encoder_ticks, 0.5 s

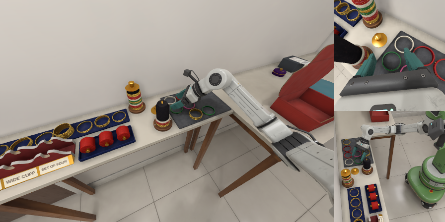R joints 86 48 -70 98 -108 72 -33, 831 -194 963, 62 35 -71, 49 -87 0, 78. Torso joints 450. Base. Camera 504 143 1372, 53 -45 -72, -64 -77 0
3032,2591,1247,3160,818,2862,1670,78,450,0,0,2048

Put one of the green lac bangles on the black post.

3049,2552,1218,3131,797,2831,1628,78,450,0,0,2048
